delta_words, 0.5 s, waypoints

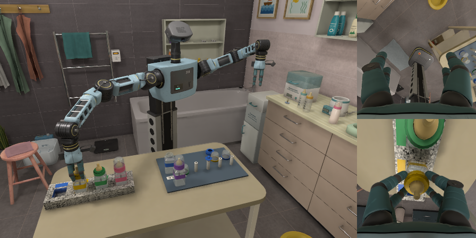R -447 635 792, 0 100 1, 39 1 -92, 33, tips 19 -24 130, 19 24 131, -19 25 131, -19 -24 131. L 503 387 1403, 0 100 0, -30 0 -95, 112, tips 19 66 131, 19 -66 131, -19 -66 131, -19 66 131. Base. Camera 757, 0 42 91, 100 0 0

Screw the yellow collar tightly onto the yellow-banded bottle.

R up 1 cw 14 close 14t500508498i500488496m500487496r500511497 L away 1 tipaway 0 B500501500
